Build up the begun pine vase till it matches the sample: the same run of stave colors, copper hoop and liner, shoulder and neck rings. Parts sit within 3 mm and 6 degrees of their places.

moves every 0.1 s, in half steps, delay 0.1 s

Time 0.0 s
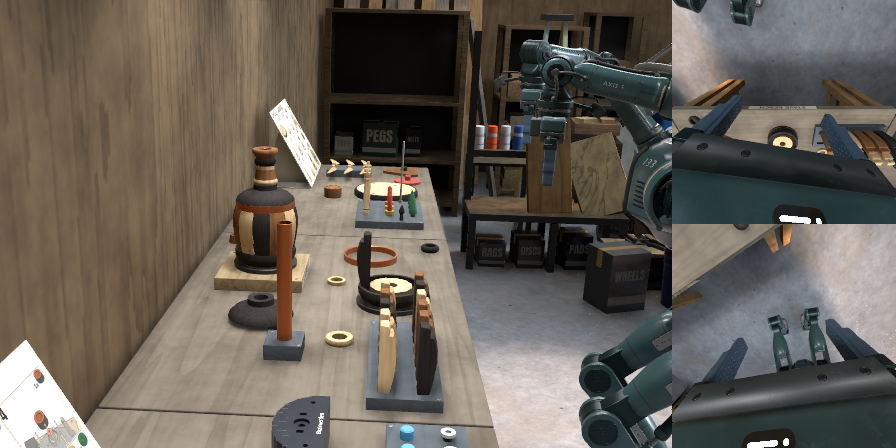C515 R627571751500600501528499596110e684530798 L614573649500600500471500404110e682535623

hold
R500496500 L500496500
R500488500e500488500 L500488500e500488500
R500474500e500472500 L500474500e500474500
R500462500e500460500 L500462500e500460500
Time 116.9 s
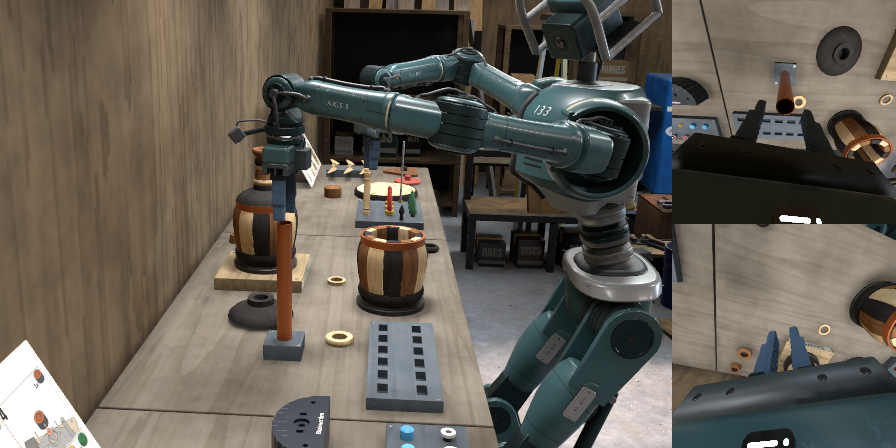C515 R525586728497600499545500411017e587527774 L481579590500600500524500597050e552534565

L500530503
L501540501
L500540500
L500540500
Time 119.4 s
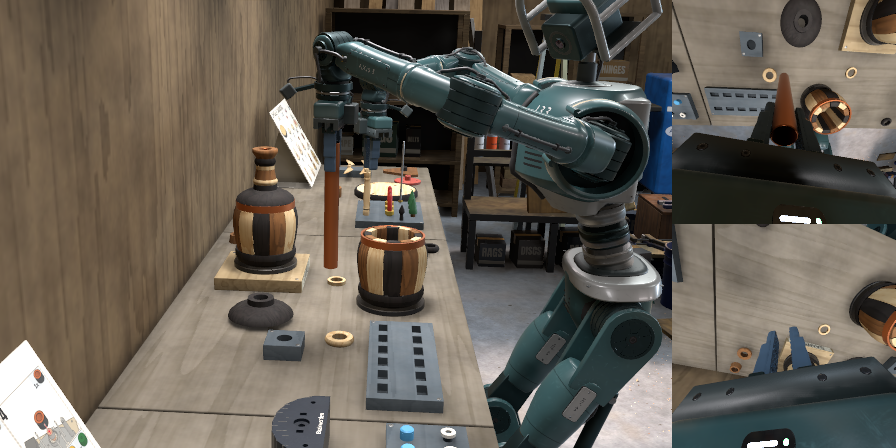C515 R524586728497600499545500411017e587527774 L504561616501600505523495597027e556525562

L582454594507500498500e499470527
L583462595506500497500e497472533
L582478594506500497500e495478534
L573496586506500497500e494484533
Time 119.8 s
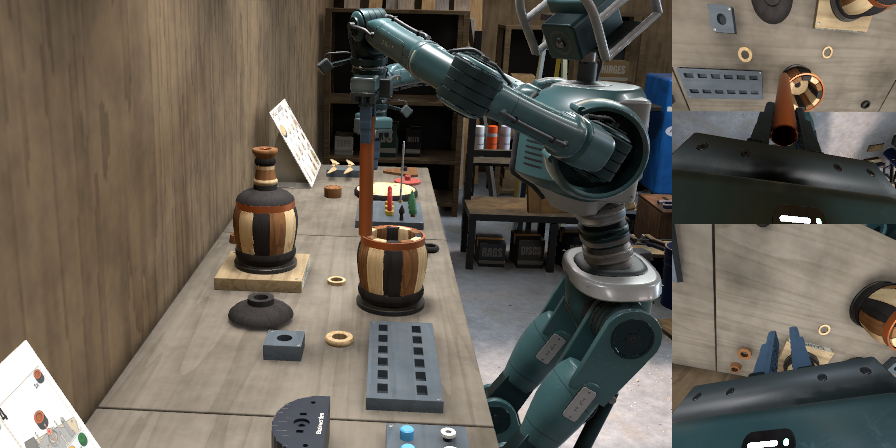C515 R525586728497600499545500411017e587527774 L521551635502600509523491597027e556518567

L554526562e492500523
L532552536e490514507
L513576515e489530495
L503588503e487538488
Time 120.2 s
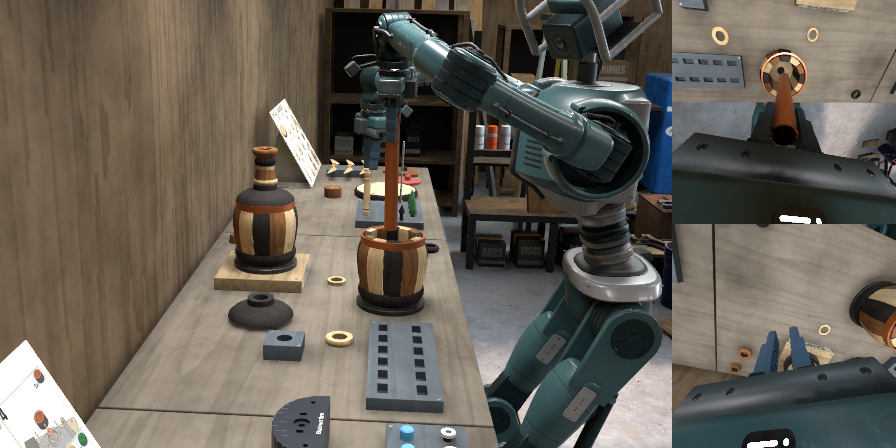C515 R525586728497600499545500411017e587527774 L533556649503599511523489597027e554518572

L500596500e488542486
L500592500e488542489
L500572500e491534492
L500548500e494520497
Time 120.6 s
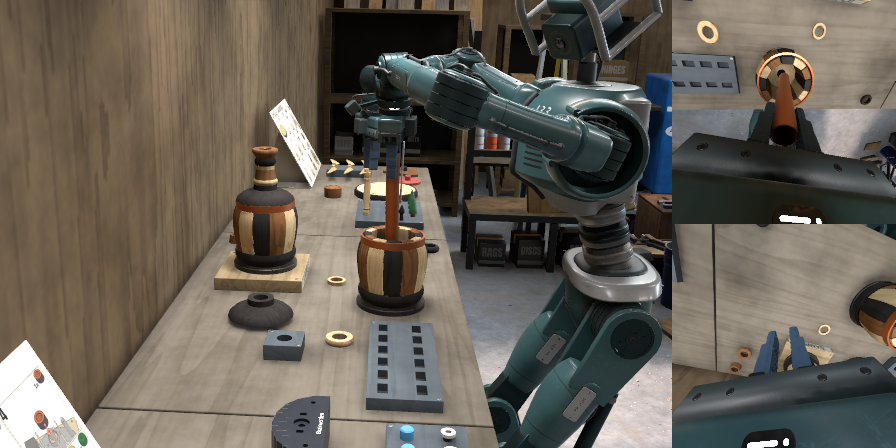C515 R525586728497600499545500411017e587527774 L534575649503599511523488597027e552526570

L501526499
L500512500
L500504500
L500502500
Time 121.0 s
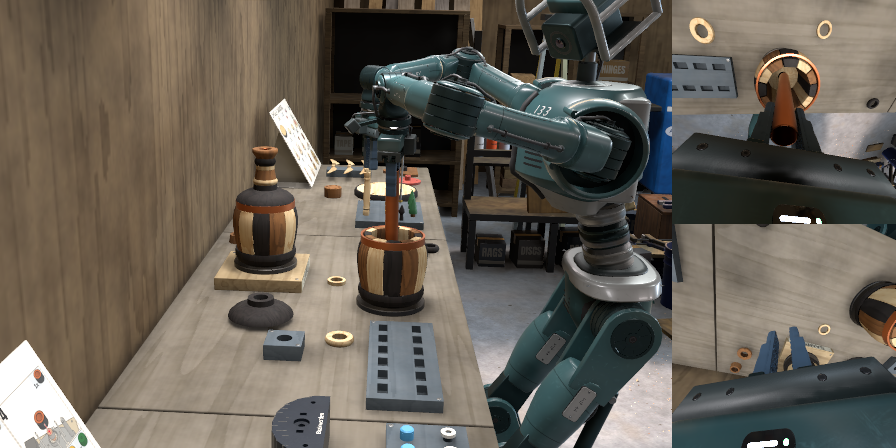C515 R525586728497600499545500411017e587527774 L534582649503599511523488597027e551529570

hold
L500500500501500501500
hold
hold
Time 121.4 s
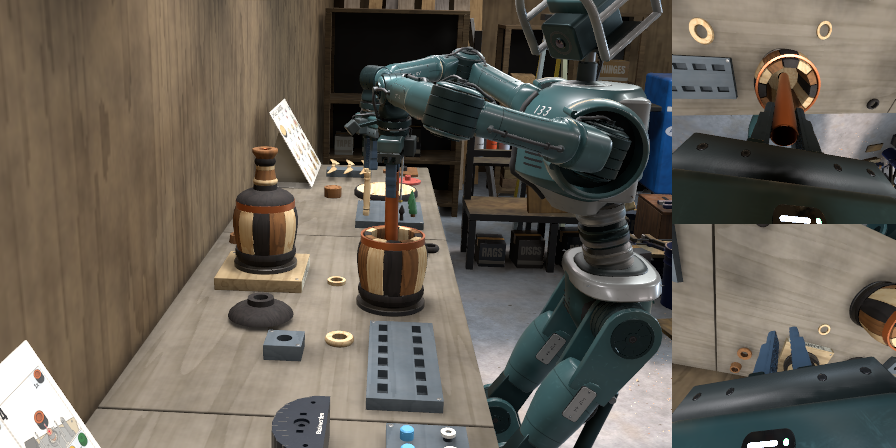C515 R525586728497600499545500411017e587527774 L534583649502599512523488597027e551529570

hold
L501502501
L503506500
L503510500501500499500
L501510499
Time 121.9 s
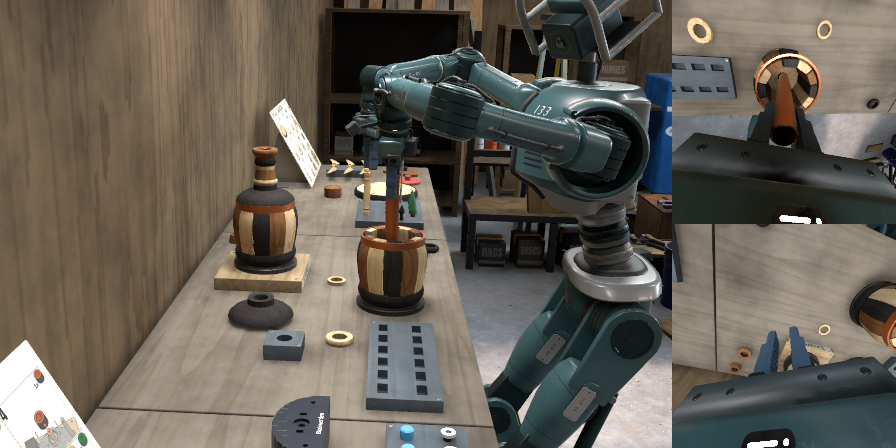C515 R525586728497600499545500411017e587527774 L534584649502599512523488597027e551530570

L501510499
L501510499
L500506494
L497504492
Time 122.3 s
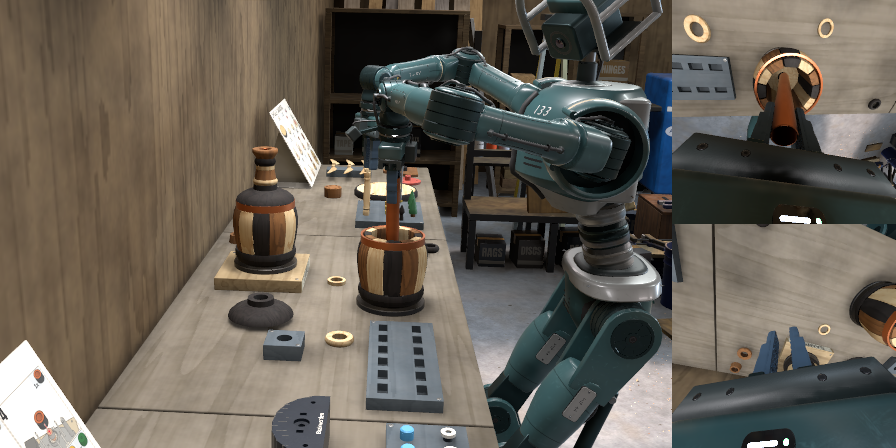C515 R525586728497600499545500411017e587527774 L534586649503599512523487596027e551531569

L498504493
L500506497
L500506503497500500500
L502504507496500502500
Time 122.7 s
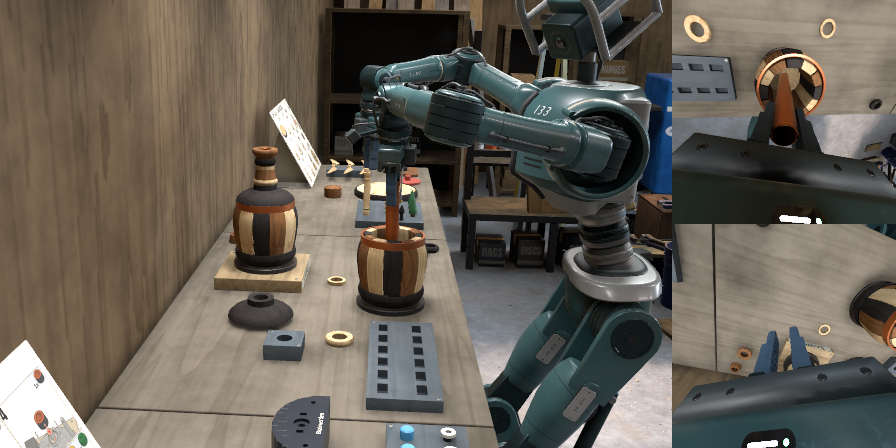C515 R525586728497600499545500411017e587527774 L534587648503599512523487596027e551532568

L502502507496500502500
L502500507496500502500
L502500507496500502500
L502502507496500502500
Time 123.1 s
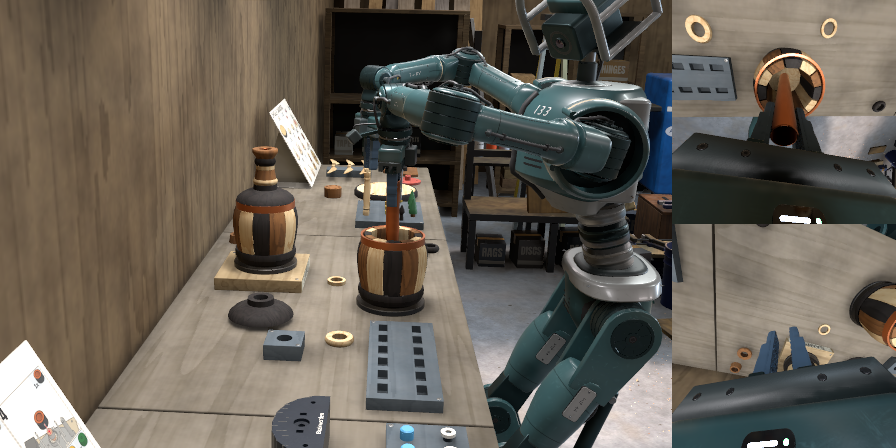C515 R525586728497600499545500411017e587527774 L534588649502600510523490597027e550531570

L502502507496500502500
L503502508496500502500
L502502510494500500500
L502502510494500500500
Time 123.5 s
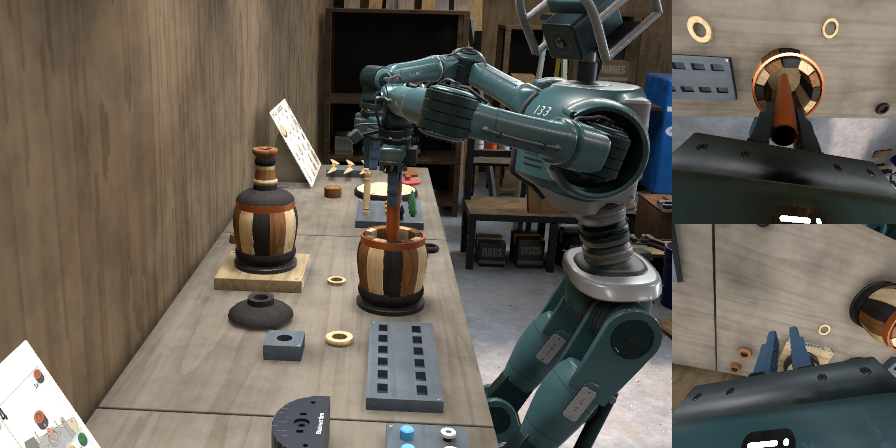C515 R525586728497600499545500411017e587527774 L535588651501600506523493597027e549531573

L502502510496500502500
L503502508496500502500
L502502510496500502500
L502502510496500502500
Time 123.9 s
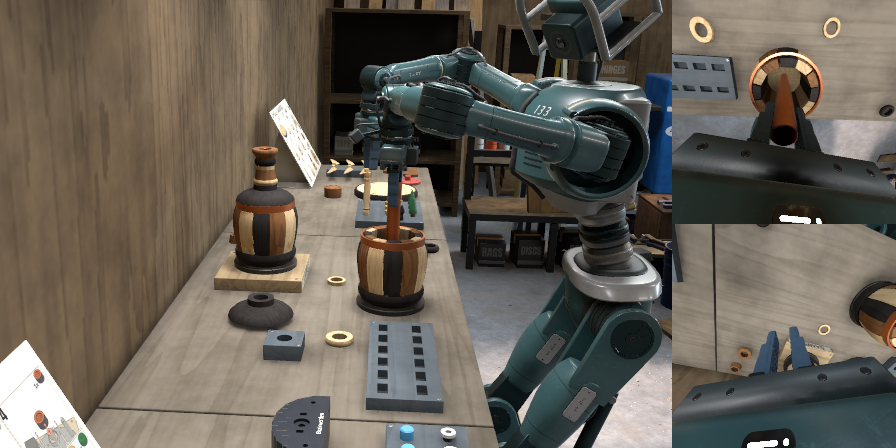C515 R525586728497600499545500411017e587527774 L535589653501600503523497597027e548530577

hold
hold
hold
L501502501500500500523
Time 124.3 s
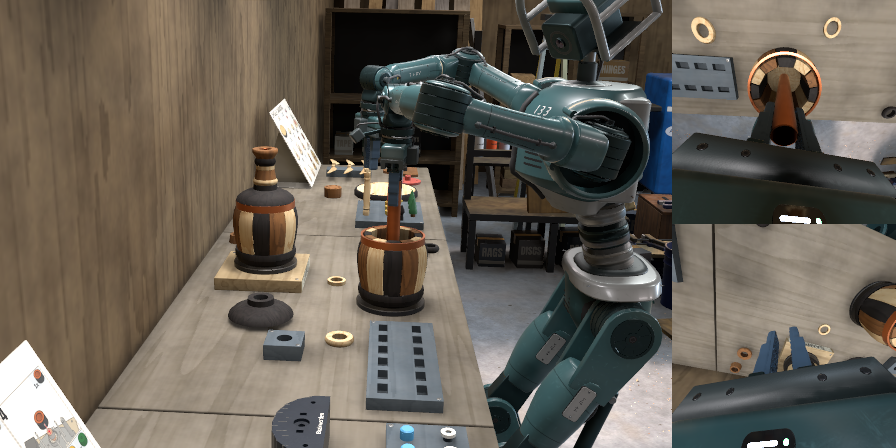C515 R525586728497600499545500411017e587527774 L535589654500600501523499597027e547530580

hold
hold
hold
hold
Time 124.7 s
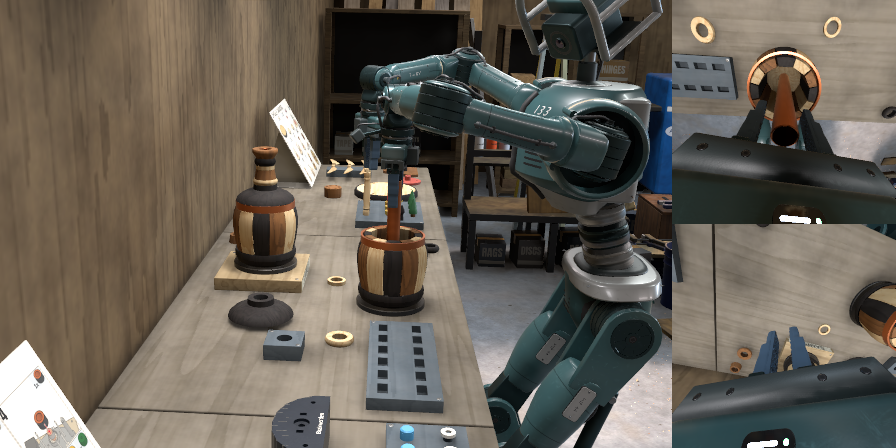C515 R525586728497600499545500411017e587527774 L535589654500600500523500597050e547530580

hold
L500496500
L500476500e506482500
L500452500e508472500
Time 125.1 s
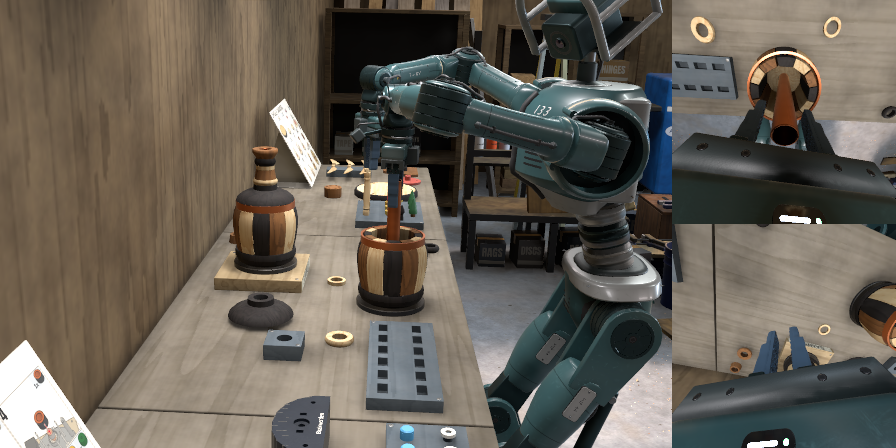C515 R525586728497600499545500411017e587527774 L535589654500600501523499597050e547530580

L499434501e510468501
L496430499500500500504e510468501
L483444495
L463464487500498503509
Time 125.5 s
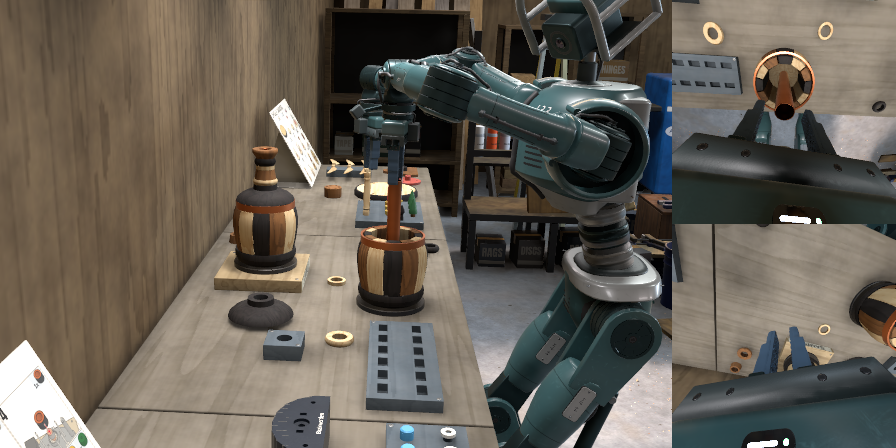C515 R525586728497600499545500411017e587527774 L535575654500600501523499597054e549523580

L433492478502494507500
L406514469502490513509
L390536465502484521500e498518484
L386546463504478528506e498516487
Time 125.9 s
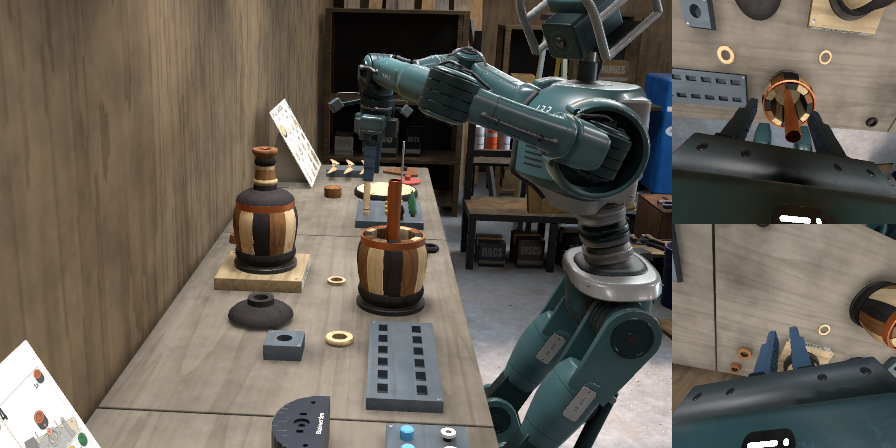C515 R525586728497600499545500411017e587527774 L519575649494600502518500598071e550524578

L386554463504476531500
L389560463501476531500
L393568465499476533500
L397574466499476533500
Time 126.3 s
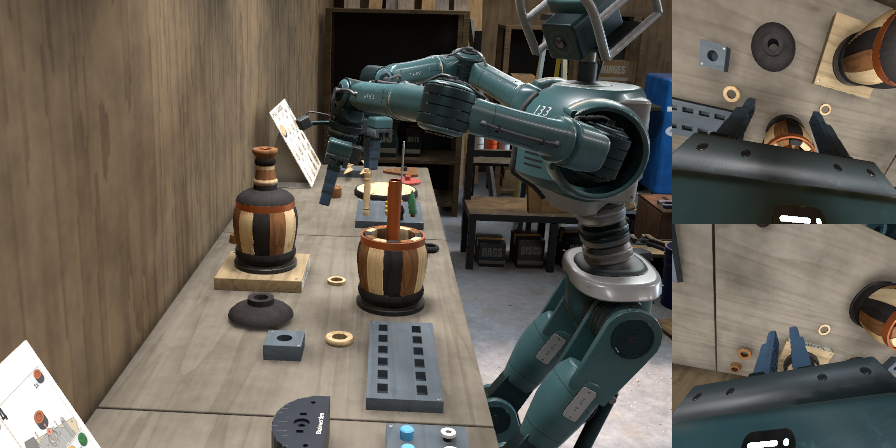C515 R525586728497600499545500411017e587527774 L496586641473596500501500600077e549529576

L402580467498476531500e488538516
L409584468497476530500e485540527
L417592471495476531500e485546533
L427598475494478530500
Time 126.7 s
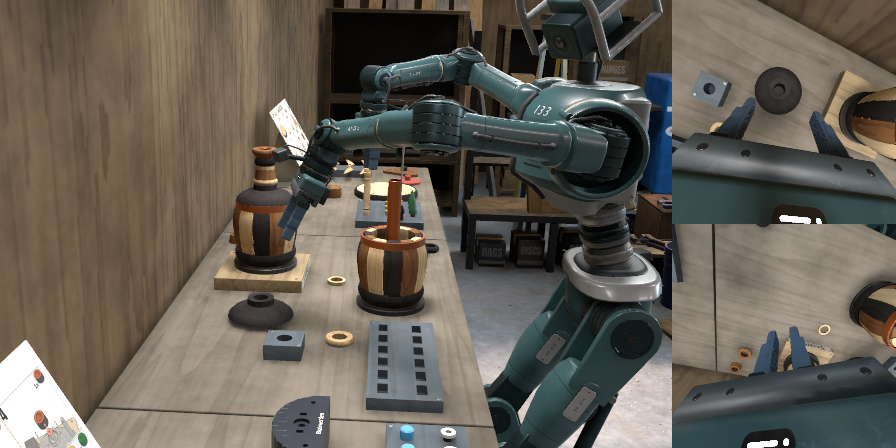C515 R525586728497600499545500411017e587527774 L476603634454588492483500599077e546537579

L446604482495484523500
L464604488498490517500
L483584495
L494556500
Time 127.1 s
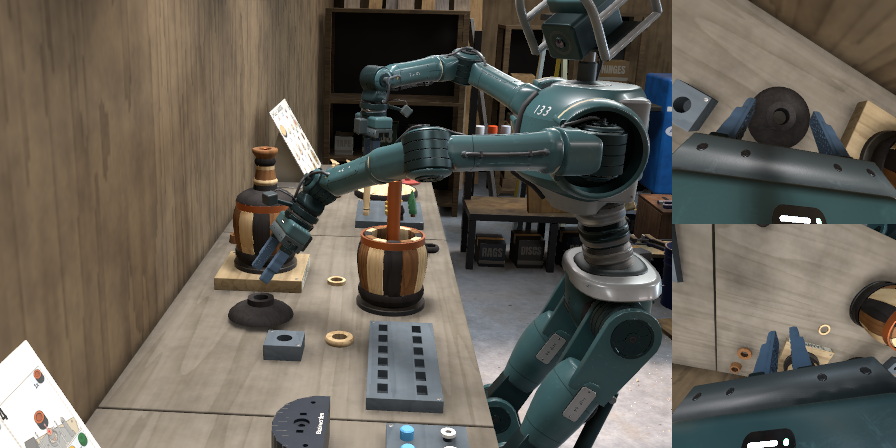C515 R524586728497600499545500411017e587527774 L465624630443580483472500596077e543550587

L500528503
L501514501500500500500
L500504500
hold
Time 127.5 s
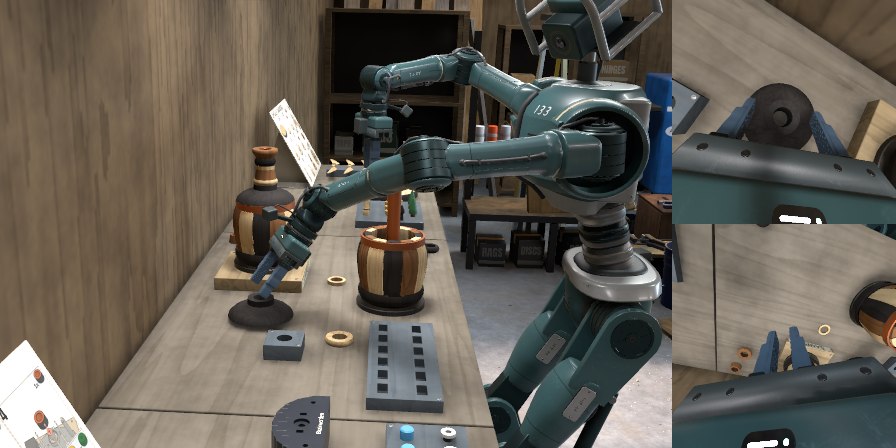C515 R525586728497600499545500411017e587527774 L465630630442580483472500596077e543555589

hold
L500512503
L500524503
L500530503
L499524501500500500460
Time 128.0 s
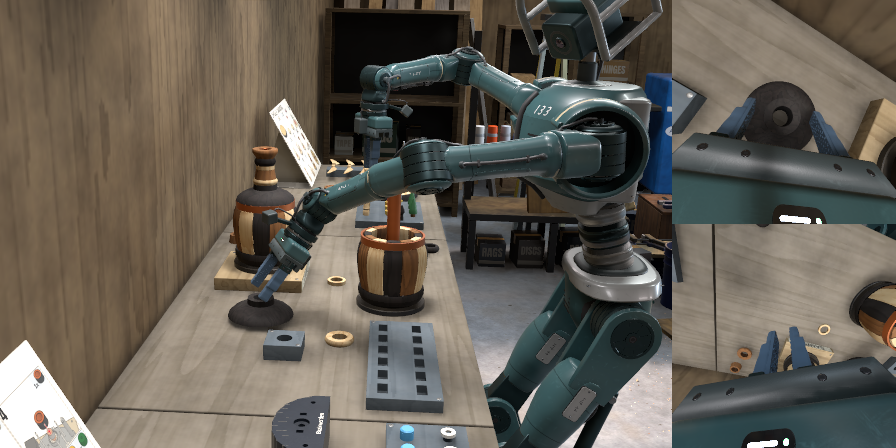C515 R525586728497600499545500411017e587527774 L465632631443580483472500596077e543557590

L500516500500500500460
L500504500500500500460
hold
hold
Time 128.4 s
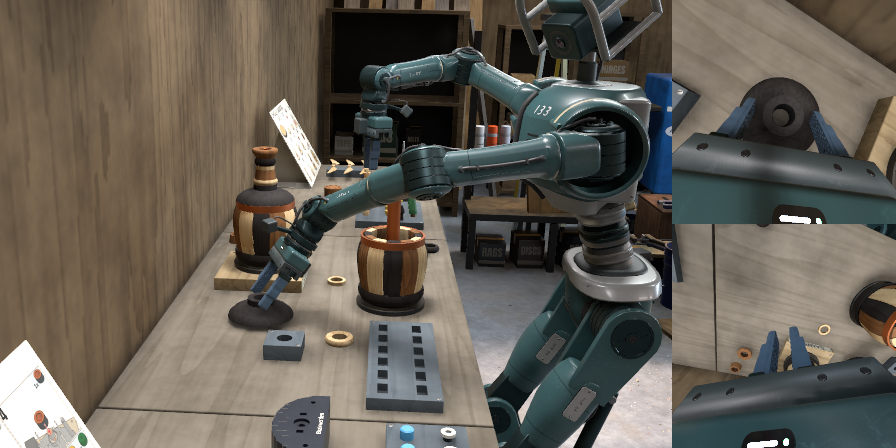C515 R525586728497600499545500411017e587527774 L465636631443580483472500596077e544560591

L500500500500500500460
L500500500500500500460
L500500500500500500460
L500496500500500500490
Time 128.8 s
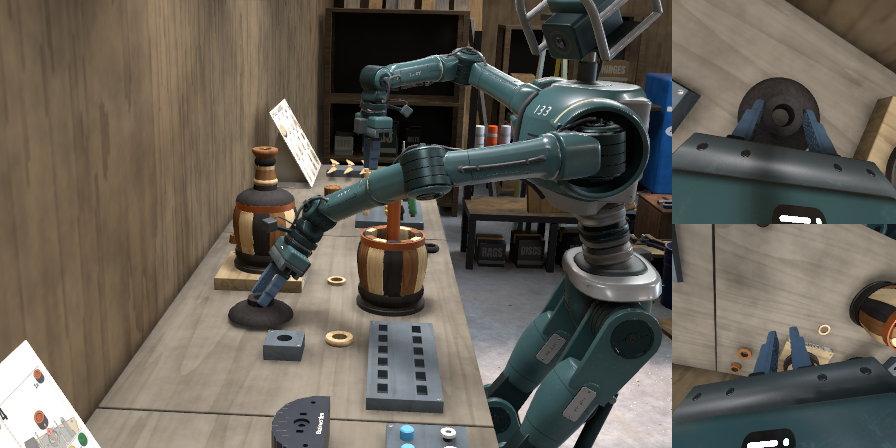C515 R525586728497600499545500411017e587527774 L465635631443580483472500596055e544559591

L499476499500500500490
L499446499501500501490e497462486
L503412503e497440480
L510390504
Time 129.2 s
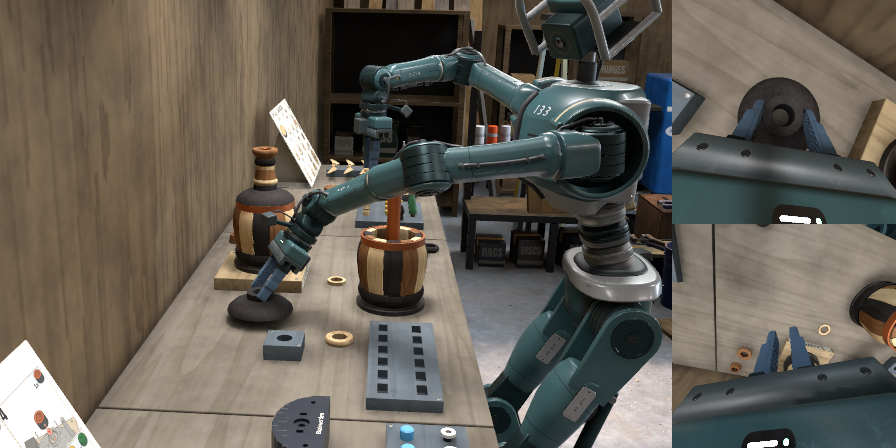C515 R524586728497600499545500411017e587527774 L464630631442580483472500596054e543556590

L523380508
L540382513
L554386518499498499500
L563392521e515430481
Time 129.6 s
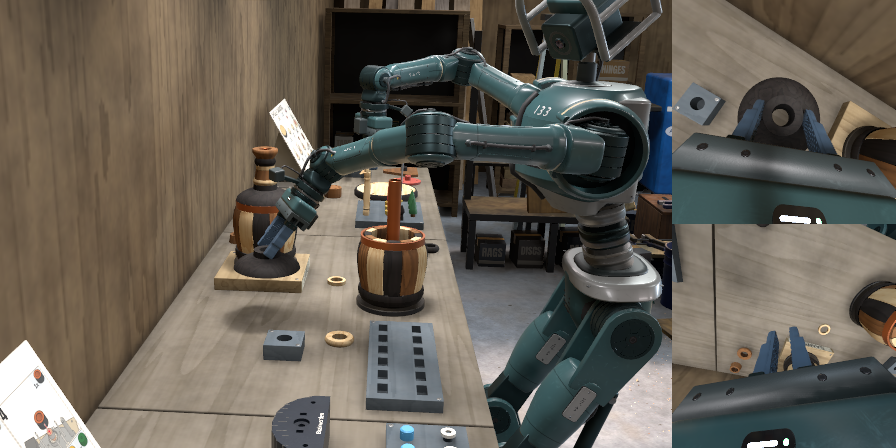C515 R524586728497600499545500411017e587527774 L469607632442580484472499596054e544542583

L571396526e518432484
L577402526500500500500e519436488
L583408529e521440492
L588410529
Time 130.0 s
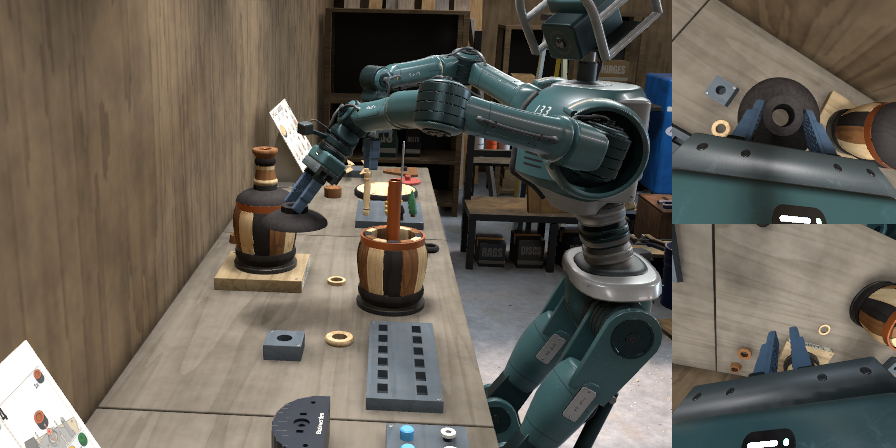C515 R525586728497600499545500411017e587527774 L484585637442580483472500596054e548528580

L591414532
L594420531
L600426534
L603432537e523448522
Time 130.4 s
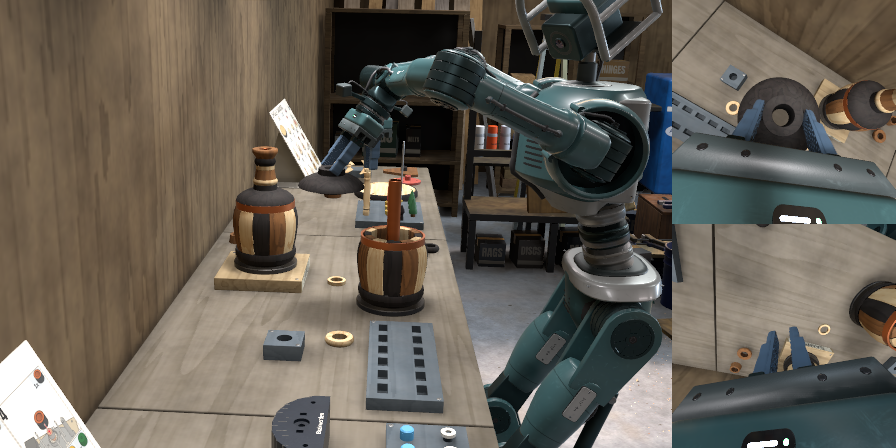C515 R525586728497600499545500411017e587527774 L503567643442580483472500596054e552517580

L607444538e522450529
L606458537e519458532
L588488529e512474531
L564516522e502490527
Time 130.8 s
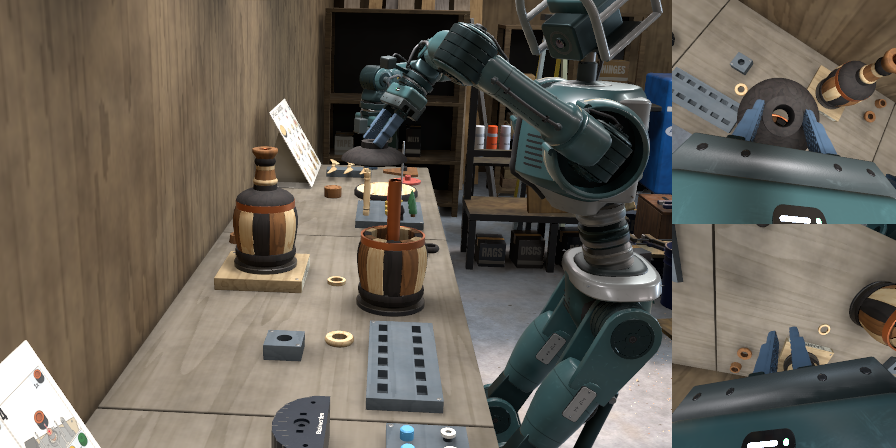C515 R525586728497600499545500411017e587527774 L525556651442580483472500596054e557507585

L537532513e495502520
L516534507
L504524501
L500514500
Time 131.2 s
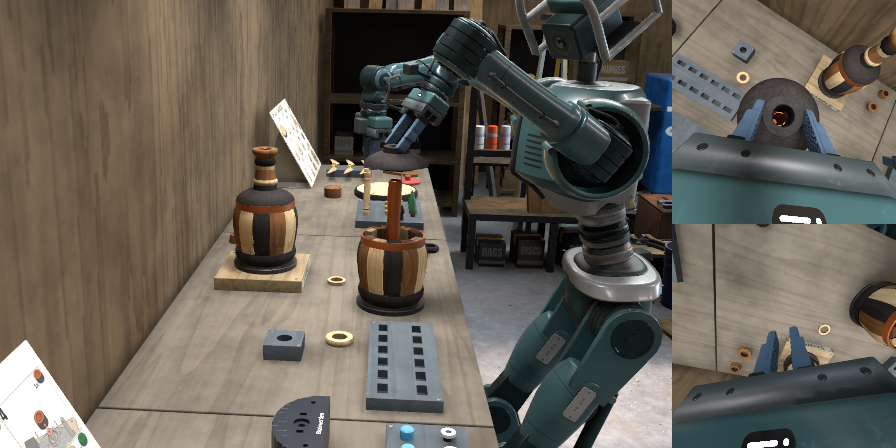C515 R524586728497600499545500411017e587527774 L534560654442580483472500596054e556506589

L500506500
hold
hold
hold
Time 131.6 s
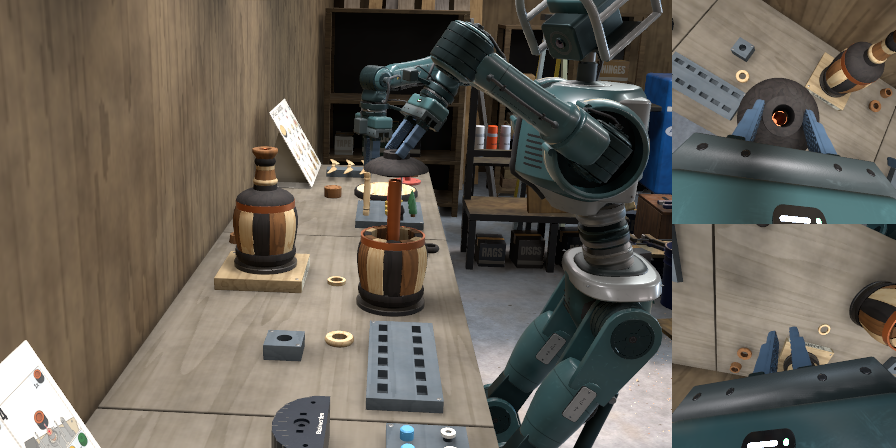C515 R525586728497600499545500411017e587527774 L534562654442580483472500596054e556507589

L500506500
L499514501
L499520501
L501520501
L501522501
